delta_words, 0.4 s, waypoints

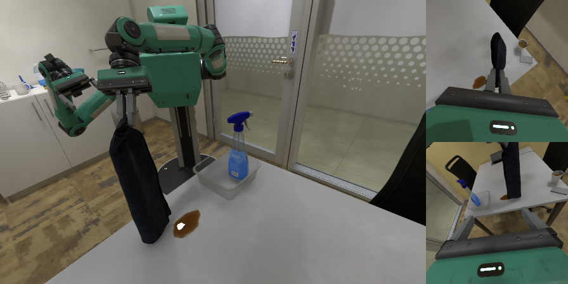R -461 219 719, 76 43 -49, -60 16 -78, 110. L -207 189 426, 4 77 -63, -100 1 -5, 8. Camera 1322, -3 51 86, 100 6 0

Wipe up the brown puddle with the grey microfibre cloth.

R tipaway 0 L right 28 down 28 away 8 tipaway 2 ccw 2 close 1
